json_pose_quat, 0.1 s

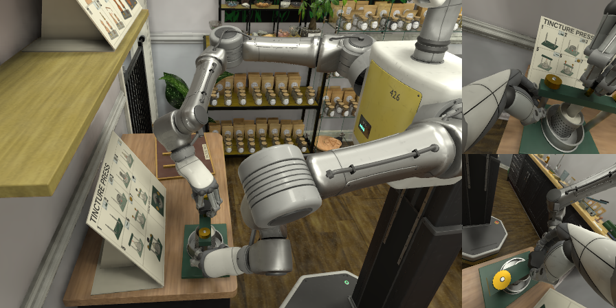R 560 -29 945, -1 -2 -100, -55 83 -1, 37, tips 14 24 134, 26 77 135, 7 79 135, -11 43 64. L 567 51 844, 20 -74 -64, -97 -26 0, 8, tips 17 -38 133, 26 -61 136, 7 -63 135, -11 -46 60. Base. Camera 611 691 1600, -14 -82 -56, -99 15 2
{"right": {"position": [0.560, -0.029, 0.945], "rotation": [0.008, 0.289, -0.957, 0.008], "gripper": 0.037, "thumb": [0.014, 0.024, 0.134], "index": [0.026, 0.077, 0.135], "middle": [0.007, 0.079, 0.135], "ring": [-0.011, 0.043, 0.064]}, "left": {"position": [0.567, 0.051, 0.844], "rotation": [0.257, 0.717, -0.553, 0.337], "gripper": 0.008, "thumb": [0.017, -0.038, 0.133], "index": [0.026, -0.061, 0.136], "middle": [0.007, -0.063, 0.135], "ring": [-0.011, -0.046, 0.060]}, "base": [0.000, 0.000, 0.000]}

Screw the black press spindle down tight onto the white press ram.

{"right": {"position": [0.562, -0.029, 0.945], "rotation": [0.003, 0.105, -0.994, 0.005], "gripper": 0.022, "thumb": [0.015, 0.042, 0.129], "index": [0.024, 0.067, 0.133], "middle": [0.007, 0.068, 0.132], "ring": [-0.011, 0.044, 0.063]}, "left": {"position": [0.567, 0.051, 0.845], "rotation": [0.258, 0.717, -0.553, 0.338], "gripper": 0.000, "thumb": [0.012, -0.055, 0.127], "index": [0.024, -0.049, 0.131], "middle": [0.006, -0.056, 0.132]}}
